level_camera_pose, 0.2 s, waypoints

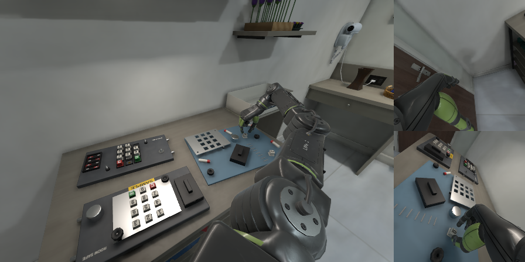R 254 427 607, 0 100 0, -99 0 -12, 11, tips 15 28 124, 15 66 126, 6 43 74, -10 41 67, -21 39 60. L -555 249 -236, 0 100 0, 81 0 -58, 96, tips 15 12 123, 21 -106 124, 4 -106 125, -13 -107 122, -28 -104 102. Base. Head -54 35. Camera 476, 0 58 82, 100 0 0
R563607402500600500401500488011t500500500i500500500m500500500r500500500l500500500 L361562191500600500581500442096t500500500i500500500m500500500r500500500l500500500 B500500500 E500500

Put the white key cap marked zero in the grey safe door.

R563607402500600500401500488012i500499500r500500499
